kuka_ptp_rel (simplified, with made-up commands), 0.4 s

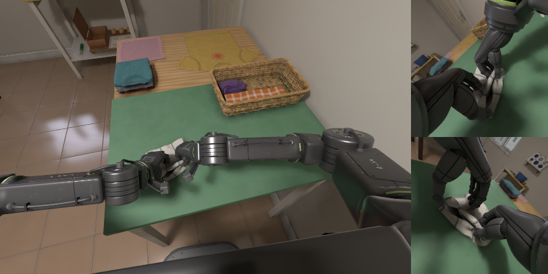R joints 53 32 -86 117 27 -62 57, 411 19 818, -4 9 -100, 81 58 2, 0, tips 13 40 104, 18 54 105, 3 52 106, -10 47 102, -23 48 91. L joints 59 50 -98 136 13 -70 89, 384 83 839, 3 -14 -99, -97 22 -6, 49, tips 13 -8 104, 18 -70 105, 4 -71 105, -11 -71 102, -23 -73 92. Torso joints 713. Base. Head -8 55. Camera 125 -10 1372, 57 -8 -82, -14 -99 0

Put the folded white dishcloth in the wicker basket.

R: PTP_REL {A1 -0.55, A2 0.96, A3 0.66, A4 -0.56, A5 1.51, A6 3.03, A7 -0.30}
R: GRIP(0.0)
L: PTP_REL {A1 -1.60, A2 -0.88, A3 -2.16, A4 -1.93, A5 -4.58, A6 1.11, A7 2.53}
L: GRIP(50.3)
